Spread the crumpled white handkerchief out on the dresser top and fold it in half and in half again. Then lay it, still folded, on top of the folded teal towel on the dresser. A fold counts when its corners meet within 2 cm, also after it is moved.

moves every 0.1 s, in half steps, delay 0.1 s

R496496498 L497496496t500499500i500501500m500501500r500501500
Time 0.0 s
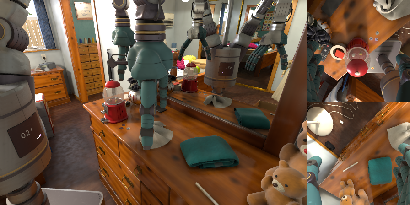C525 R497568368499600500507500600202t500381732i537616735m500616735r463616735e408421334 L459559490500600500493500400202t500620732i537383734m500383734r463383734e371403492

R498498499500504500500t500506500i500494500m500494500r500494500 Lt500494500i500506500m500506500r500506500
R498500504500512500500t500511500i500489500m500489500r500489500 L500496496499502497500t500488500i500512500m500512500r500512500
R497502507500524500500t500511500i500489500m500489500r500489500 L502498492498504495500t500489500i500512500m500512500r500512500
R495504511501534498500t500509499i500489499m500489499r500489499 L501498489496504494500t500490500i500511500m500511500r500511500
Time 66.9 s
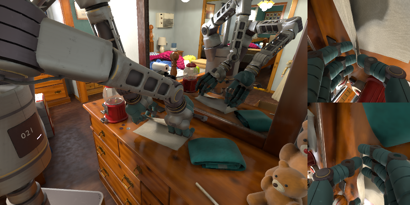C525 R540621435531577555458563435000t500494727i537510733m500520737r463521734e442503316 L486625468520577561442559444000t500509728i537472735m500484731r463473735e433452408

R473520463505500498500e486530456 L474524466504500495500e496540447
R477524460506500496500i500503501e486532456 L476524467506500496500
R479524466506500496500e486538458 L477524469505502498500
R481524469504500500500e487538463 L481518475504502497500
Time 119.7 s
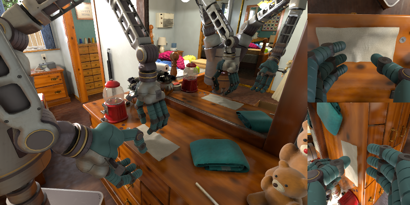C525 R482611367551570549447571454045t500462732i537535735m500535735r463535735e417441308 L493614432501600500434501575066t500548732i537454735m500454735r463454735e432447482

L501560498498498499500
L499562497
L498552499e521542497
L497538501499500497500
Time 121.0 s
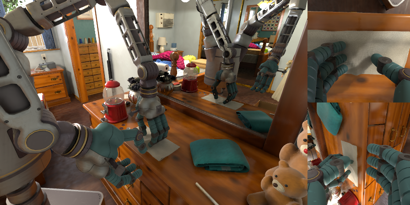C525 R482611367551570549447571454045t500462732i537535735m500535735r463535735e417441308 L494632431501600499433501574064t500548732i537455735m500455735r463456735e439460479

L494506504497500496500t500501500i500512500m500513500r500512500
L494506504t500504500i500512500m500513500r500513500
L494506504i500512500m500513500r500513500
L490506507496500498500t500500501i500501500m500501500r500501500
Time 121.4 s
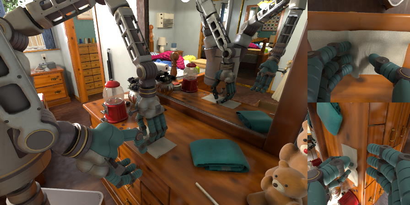C525 R482611367551570549447571454045t500462732i537535735m500535735r463535735e417441308 L493632432501600499433502574042t500542731i537470735m500471735r463471735e439459480

L489506508t500487498i500504498m500504498r500503498
L489506508t500476494i500508496m500509496r500508496
L490504507t500472491i500514495m500514495r500514495
L494502504t500477492i500512496m500513496r500512496
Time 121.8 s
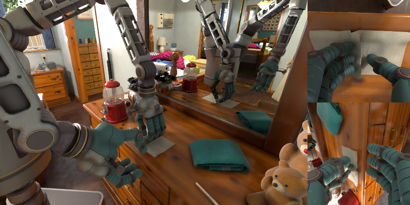C525 R482611367551570549447571454045t500462732i537535735m500535735r463535735e417441308 L492633433501600498433502574025t500532729i537478733m500479733r463478733e438459481

L493498506t500485495i500510498m500510497r500510498
L493496506499500497500t500491498i500507499m500509498r500507499
L493496506t500492498i500506499m500510498r500506499
L496496505498500499500t500492497i500505499m500511497r500505499
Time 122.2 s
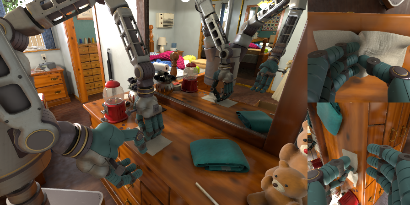C525 R482611367551570549447571454045t500462732i537535735m500535735r463535735e417441308 L491633434503600497433504574000t500512724i537491729m500487731r463491730e438458482

L494498504t500492498i500504500m500512497r500504500
L493500506t500495499i500502501m500511497r500502501
L493500506t500497500i500500501m500510497
L493500506t500500502i500499502m500509498r500500502
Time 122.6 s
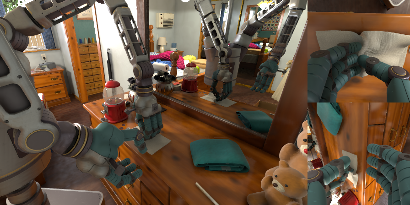C525 R482611367551570549447571454045t500462732i537535735m500535735r463535735e417441308 L490633435503600496433505574000t500511725i537495730m500487733r463495730e437457483

L493500506500500500500t500503503i500497502m500507499r500498502
Lt500505503i500497502m500505499r500497502
Lt500505503i500498502
L497502501t500505503i500498502m500503500r500497502
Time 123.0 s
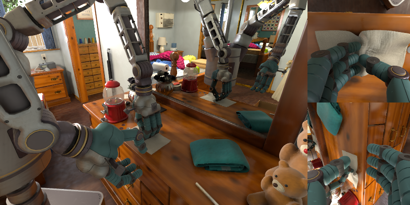C525 R482611367551570549447571454045t500462732i537535735m500535735r463535735e417441308 L490633436503600496433505574000t500515728i537492732m500489734r463493732e436457483

Lt500505502i500498501m500502500
Lt500505502i500498501
Li500499501
Lt500505502i500499501m500501500
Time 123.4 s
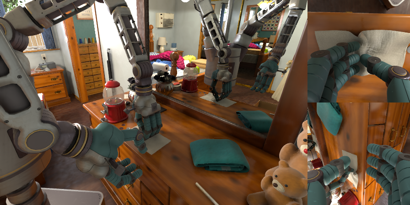C525 R482611367551570549447571454045t500462732i537535735m500535735r463535735e417441308 L490633436503600496433505574000t500517729i537490733m500490734r463491734e436457483

hold
hold
R499496502t500502500i500499500m500499500r500499500 L496500503
R502496510497494501500t500506500i500495500m500495500r500494500 L496486503t500506503i500497501m500498501r500497501
R507498519495486502500 L496468503t500508503i500491501m500491501r500490501
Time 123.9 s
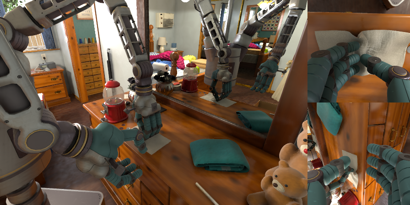C525 R482611367551570549447571454044t500462732i537534735m500535735r463535735e417441308 L490633436503600496433505574000t500518729i537490734m500491734r463491734e436457483

R512498532492474503500t500506500i500495500m500495500r500494500 L493448506t500509501i500485500m500484500r500484500
R514498540492466503500t500502500i500499500m500499500r500499500 L486442516503500504500t500508500i500485500m500484500r500484500
R519498544489464504500t500505498i500497499m500497499r500497499e517506526 L474454532506500507500
R521500545488462503500t500502500i500499500m500499500r500499500e528502566 L464470543509500509500
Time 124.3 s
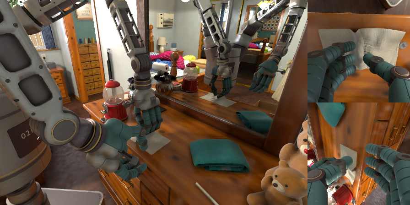C525 R485612374539574555457567440033t500469732i537529735m500530735r463529735e418441310 L487622439502600498433503574025t500529732i537475734m500476735r463475734e430448486

R523500555488460503500t500501500i500499500m500498500e536502597 L457478553511500510500
R523502559485456504500e539508611 L452478559512502512500
R523504564483452503500t500499500e540514622 L450478565512502512500
R523506564484450501500e537524628 L448480564512500512500
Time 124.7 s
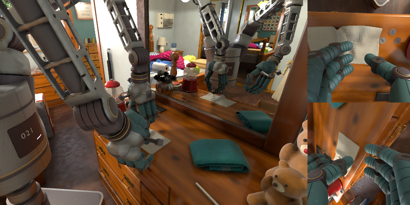C525 R489613386518580557478560423030t500470732i537528735m500528734r463528735e426442332 L478618451496600505434493575030t500531732i537472735m500473735r463472734e426443489

R522508566483450499500 L454480556512500512500
R522514566483450499500 L465484541510500511500
R520516565484450497500 L479488526507500508500
R519518562485450495500 L488494512
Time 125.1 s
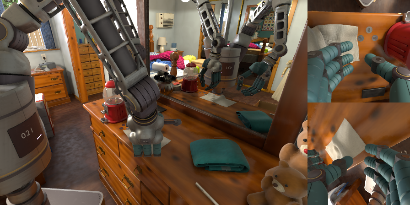C525 R493615398499586551505551414030t500470732i537528735m500528734r463528735e431448351 L470615461490599511435485574030t500531732i537472735m500473735r463472734e423440490

R519520562486450493500
R519522564487452494500
R516522560488454492500
R514522551490460493500
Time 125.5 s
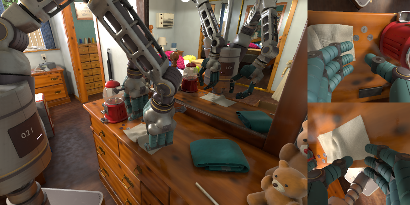C525 R498621413481591536543540419030t500470732i537528735m500528734r463528735e435463376 L469614463488598513435483574030t500531732i537472735m500473735r463472734e423440490

R510524540492468494500
R505532527495480496500
R501538516498490495500
R499536506502496496500
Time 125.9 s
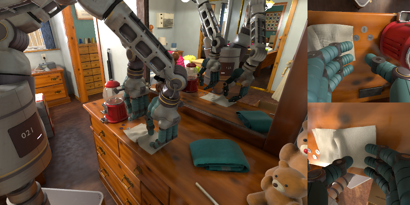C525 R500627421477594526560535428030t500470732i537528735m500528734r463528735e436471384 L469614463488598513435482574030t500531732i537472735m500473735r463472734e423440490

R503526499
R509510486
R514502480
R518502475m500502501r500503501 L498498499
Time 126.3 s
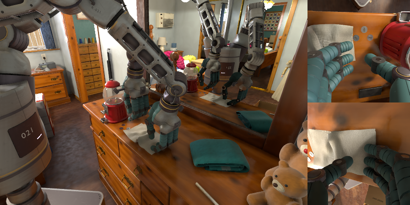C525 R501632421477594526562534430028t500470732i537526734m500526734r463526734e438476384 L469614463488598513435482574030t500531732i537472735m500473735r463472734e423440490

R520500472
R518500471m500503501r500504501
R518500471i500503501r500505501e509526491
R515502474m500504501e508526493
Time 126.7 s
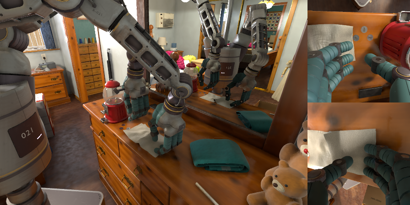C525 R506632416477594526562534430028t500470732i537526734m500526734r463525734e439479381 L469615463488598513435482574030t500531732i537472735m500473735r463472734e423440490

R512500479r500505501
R505502485
Ri500503501m500504502r500505502
Rr500506502
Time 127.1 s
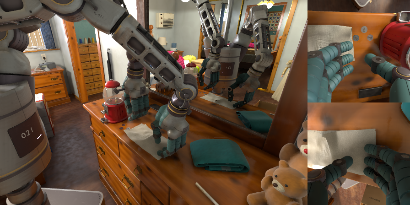C525 R509632412477594526562535430029t500470732i537527734m500526734r463526734e440481379 L469615463488598513435482574030t500531732i537472735m500473735r463472734e423440490

Ri500504502m500505502
R497502496
Rr500506502
Rm500506502 L500496496
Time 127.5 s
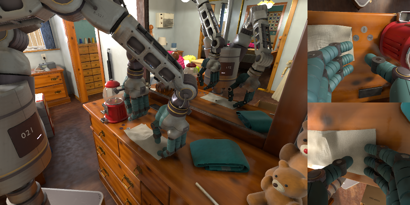C525 R509632412478594526562534430029t500470732i537527735m500527734r463527734e440481379 L469614463488598513435482574030t500531732i537472735m500473735r463472734e423440490

Ri500504501
Rr500506502
Rr500506503 L497498496
Ri500504501m500506502
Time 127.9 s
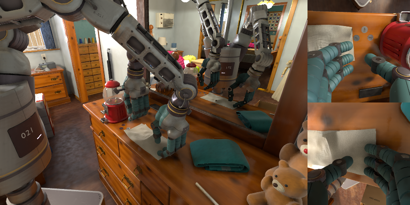C525 R509632413478594526562534429029t500470732i537527735m500527734r463527734e440481379 L469614462488598513435482574030t500531732i537472735m500473735r463472734e423440490

Ri500504501
Rr500507502
hold
R498504495 L506506492
Rm500506502 L517520482502500501500e529536489
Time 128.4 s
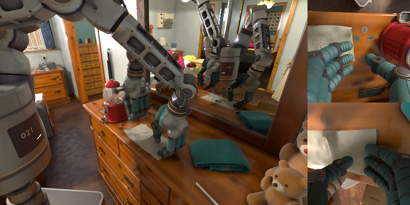C525 R509632413478594526562534429030t500470732i537528735m500528735r463527735e440481380 L469615462488598513435482574030t500531732i537472735m500473735r463472734e424440490

R501504494 L529534472504500502500e545552479
Rr500507502 L536542466505500503500
R502506492 L529544472
Ri500502501 L518542480
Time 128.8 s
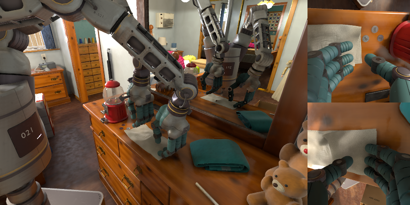C525 R509632412478594526562534429030t500470732i537528735m500527735r463527735e440481379 L476624456485598516436478573030t500531732i537472735m500473735r463472734e434452484

R499504493i500502501 L509534491501502498500
R499504493 L502528496
Rm500506501 L496516503
L488504507
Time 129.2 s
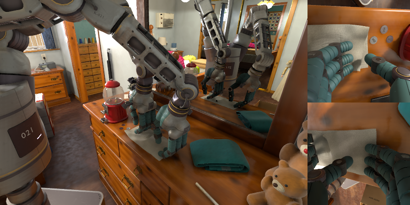C525 R509632412478594526562534429030t500470732i537528735m500528735r463528735e440481379 L478631455485597516436478574030t500531732i537472735m500473735r463472734e437457482

L483496512
L484498515
Ri500502500 L484498515
R499504493 L485496513
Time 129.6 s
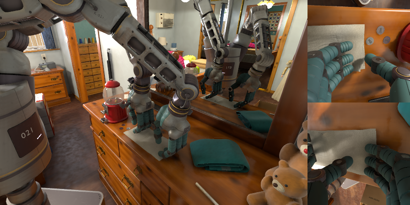C525 R510632412478594526562534429031t500470732i537528735m500529734r463528735e441481379 L475631458486598516436479574030t500531732i537472735m500473735r463473734e436456483

Rm500504502r500507502 L487496514m500499500
L487498514r500499501
L489498508
Ri500501501
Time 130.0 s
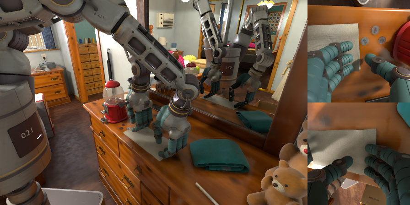C525 R510632411477594526562534429030t500470732i537529734m500528735r463528735e441482379 L472631461486598516436479574031t500531732i537472735m500472735r463472735e435454485

Lr500501500
hold
hold
R493506490500508500500i500501500 L509498500500506500500
R492506483500516500500 L522500501500514500500
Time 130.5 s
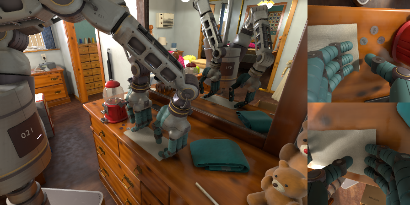C525 R510632411478594526561534428030t500470732i537528735m500528735r463528735e440481379 L473631461487598516437479575030t500531732i537472735m500472735r463473735e434454485

R488506474502524501500i500501500 L538500504500522500500
R485506471502530501500 L548500505500530500500r500499500
R482504472502534501500i500500501 L555500506500534500500
R480504477502536501500i500500501 L555500506500534500500e513532506
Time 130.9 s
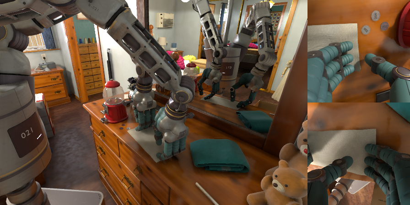C525 R509632408483594530547534419030t500470732i537528735m500528735r463528734e440476377 L481631462489598518452479585030t500531732i537473734m500473734r463474734e436457486

R475506482502536501500i500499500m500504501 L556500508501534498500r500497500e513532506
R474506485499536502500i500500499 L556500508501536498500r500496501
R475506488499536502500 L557500507501536498500
R475506493502536501500 L556500502500536496500r500496502
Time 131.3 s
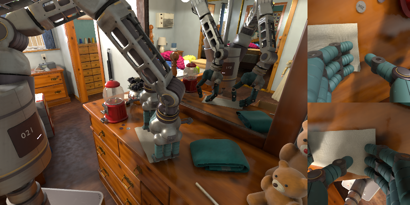C525 R505632405492594533524534409030t500470732i537527734m500528735r463528734e438468374 L494631465493598520476479595029t500531732i537473734m500473734r463474733e438462487

R473506496502536501500 L555500500500536496500m500498501
R470506499502536501500 L556500498501536498500i500499500
R470506503502536501500 L554500497501536498500m500498501r500496502
R470506503502536501500 L554502492501536498500r500495502
